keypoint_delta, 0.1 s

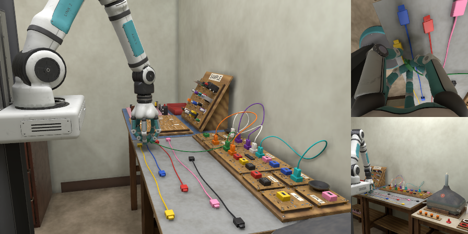R -118 334 1080, 1 100 -1, 61 -1 -79, 42, tips 0 -36 146, 10 0 140, 15 20 146, -15 20 146, -11 -1 140. Base. Camera 373, 0 22 98, 100 0 0

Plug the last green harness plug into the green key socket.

R463500518492500491512499510t500500500i483499488m500500500r500500500l517501488 B500500500
